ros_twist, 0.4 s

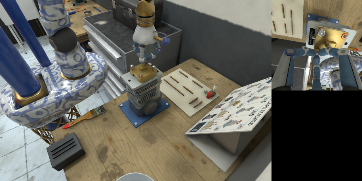R 293 -278 261, 0 1 -100, -94 34 1, 9, tips 0 -13 132, 11 7 132, -11 6 132. Base. Camera -11 -678 622, 36 58 -73, 82 -57 -4

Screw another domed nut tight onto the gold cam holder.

twist: {linear: {x: 0.000, y: 0.000, z: 0.001}, angular: {x: 0.00, y: -0.01, z: 0.53}}
gripper: {position: 0.012}
thumb: {thumb_x: 0.000, thumb_y: -0.016, thumb_z: 0.008}
index: {index_x: 0.020, index_y: 0.016, index_z: 0.014}
middle: {middle_x: -0.024, middle_y: 0.011, middle_z: 0.014}
cmd_vel: {linear: {x: 0.000, y: 0.000}, angular: {z: 0.000}}
